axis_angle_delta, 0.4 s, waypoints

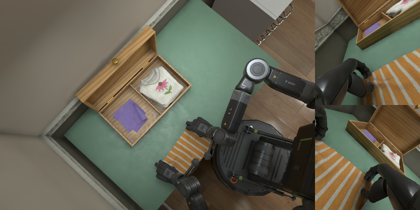R 496 31 795, 2 1 -100, 98 -21 1, 28, tips 16 26 124, 24 69 125, 6 70 125, -10 40 66, -21 39 59. L 568 244 796, 4 0 -100, -99 13 -4, 22, tips 15 -26 124, 23 -63 125, 6 -63 125, -10 -41 65, -22 -40 58. Base. Camera 639 171 2115, 5 -14 -99, -93 -36 0

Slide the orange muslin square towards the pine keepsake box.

right position: 0.1 0.0 -0.3; rotation: -0.95 -0.24 0.19 0.2; gripper: 2.9; thumb: -0.1 -0.1 0.0; index: 0.0 0.1 0.0; middle: 0.0 0.0 0.0; ring: 0.0 -0.1 -0.1; little: 0.0 0.0 -0.1
left position: 0.0 0.1 -0.4; rotation: -0.19 -0.98 -0.11 0.1; gripper: 2.0; thumb: 0.0 -0.2 0.0; index: 0.0 -0.1 0.0; middle: 0.0 0.0 0.0; ring: 0.0 0.0 -0.1; little: 0.0 0.0 0.0
base: 0.0 0.0 0.0
